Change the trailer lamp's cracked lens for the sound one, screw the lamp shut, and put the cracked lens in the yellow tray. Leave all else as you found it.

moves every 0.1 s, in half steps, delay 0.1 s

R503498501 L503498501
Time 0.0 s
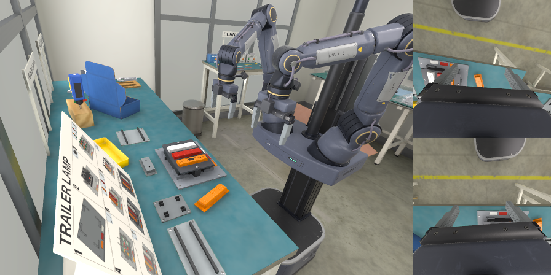C529 R527594472500600500556500417110e566502532 L559583409500600500556500417110e634502413

R503494501 L503494501
R500484500e499484498 L503484501e498484501
R500468500e496468497 L501468502e497468499
R503456501e499458498 L500454500e499458498
R503446501e504458503 L502446499e500458500
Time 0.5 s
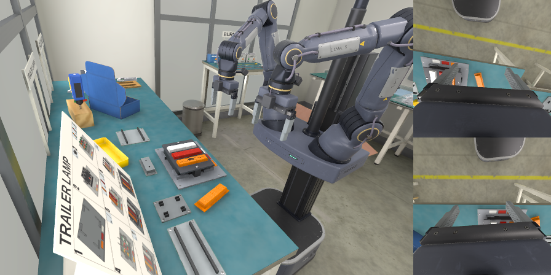C529 R527589472500600500556500417110e566499532 L559578409500600500556500417110e634499413

R503450501e501460502 L503452501e501460502
R503458501e497460499 L503458501e500460500
R501460502e499460498 L503460501e499460498
R501460502e499460498 L503460501e498460501
R503458501e499460498 L503458501e498460501
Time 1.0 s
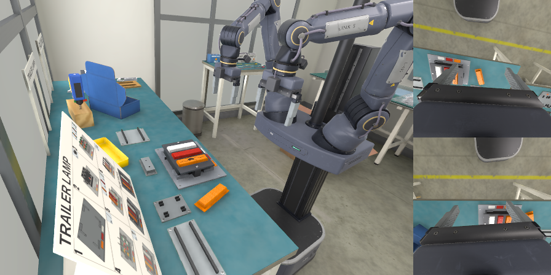C529 R527577472500600500556500417110e566488532 L559565409500600500556500417110e635487413

R503460501e497460499 L501460502e497460499
R502460499e497460499 L500460500e497460499
R503462501e496460497 L502462499e497460499
R503472501e496460496 L503472501e497460499
R503486501 L503486501
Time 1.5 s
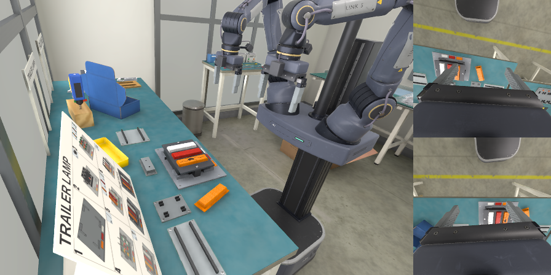C529 R527566472500600500556500417110e566475532 L559555409500600500556500417110e634474413

hold
hold
hold
hold
hold
B502496501
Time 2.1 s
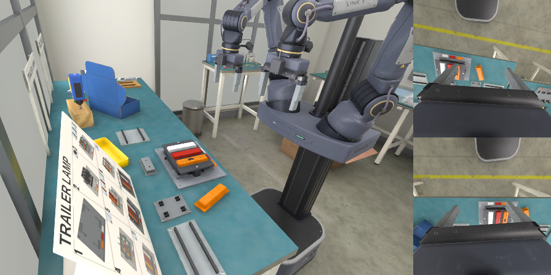C529 R527566472500600500556500417110e566474532 L559554409500600500556500417110e634474413

B506489504
B510481507
B514473509
B518465511
B523457514
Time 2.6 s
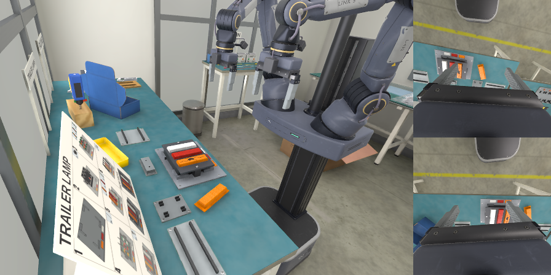C529 R518565474500600500558500419110e553474536 L552554412500600500558500418110e624474419

B525452515
B528448517
B530444519
B532442520
B533438520
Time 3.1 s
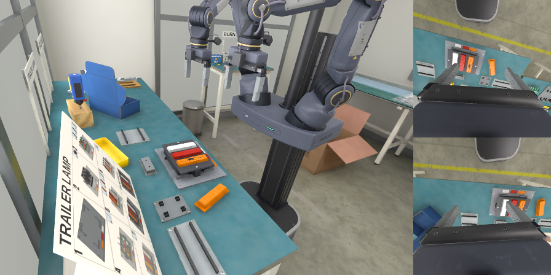C529 R494566480500600500563500422110e528474543 L531554420500600500562500422110e606474429

B533438520
B532440519
B531443519
B529445519
B526450517
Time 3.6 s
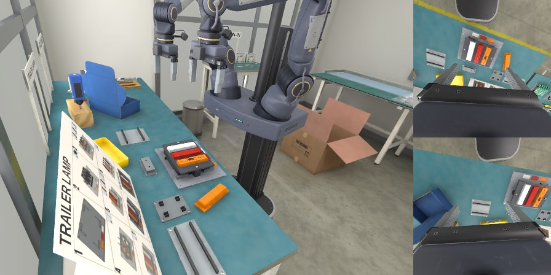C529 R462565486500600500568500427110e491474551 L503554429500600500568500427110e577474444

B524454515
B522460513
B518467511
B514474508
B509483505
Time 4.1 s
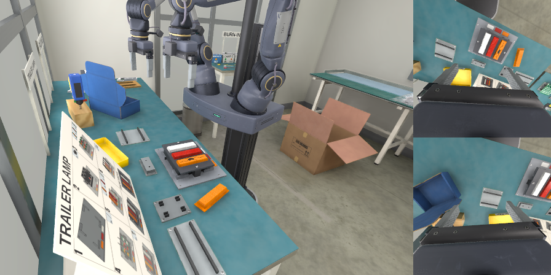C529 R438566489500600500572500431110e464474555 L483554434500600500572500431110e556474453

B504491503
hold
hold
hold
hold
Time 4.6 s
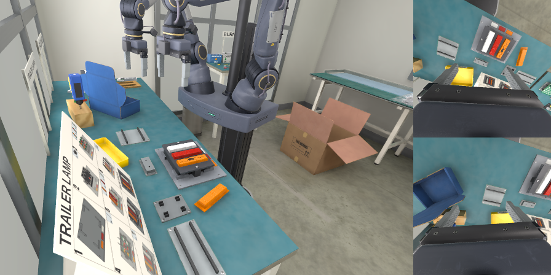C529 R434565489500600500573500432110e459474556 L479554435500600500573500431110e552474455

hold
hold
hold
R484498499500502500465 L506508495502510508480
R462498497 L510516488501520515500
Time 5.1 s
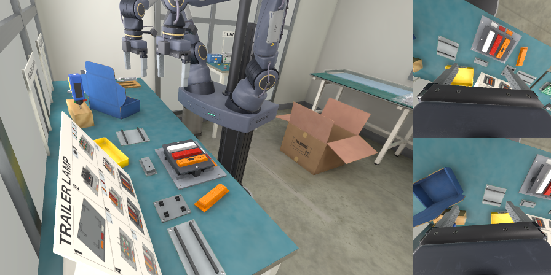C529 R434565489500600500573500431110e459474556 L479554435500600500572500431110e551474455

R437498496500504500500 L514522484501528520500
R417498495500506500500 L516524483504530521500
R402498496500508500500 L515524481505530522500
R398500498499508503500 L513522482503530523500
R399502500499508503500 L515522486502530521500
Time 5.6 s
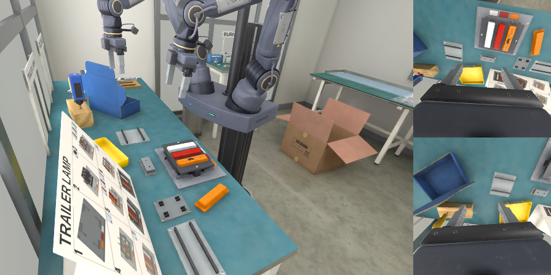C529 R412565488501600500569500428075e452477550 L482561430481598505550514415090e560474452

R395502501500508500500 L517522485502530521500
R395502501500508500500 L516524483502532521500
R395504501499508503500 L516524483503532523500
R403504502499508503500 L515522486503530523500
R410504503500506500500 L517522485502532521500
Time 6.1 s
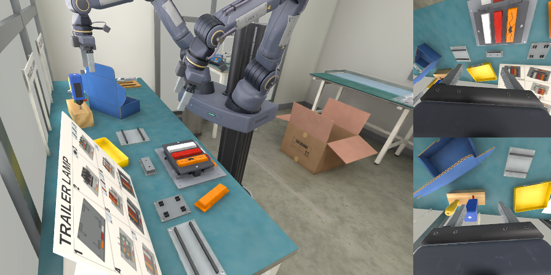C529 R381567487500600500563500422075e437488539 L486568425463591517517524404090e568475448

R432502503500504500500 L517520485502532521500
R456500502499504503500 L517522485504530521500
R481498503 L518522487504530521500
R496498502 L518522487503532523500
L518522487503532523500
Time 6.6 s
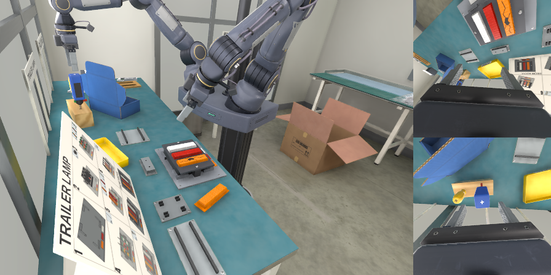C529 R370567488500600500561500420075e432494535 L490574421453583530487527405090e569479442

L517522485502532521500
L520522486502530521500
L520522486503530523500
L520522486503532523500
L520522486502532521500
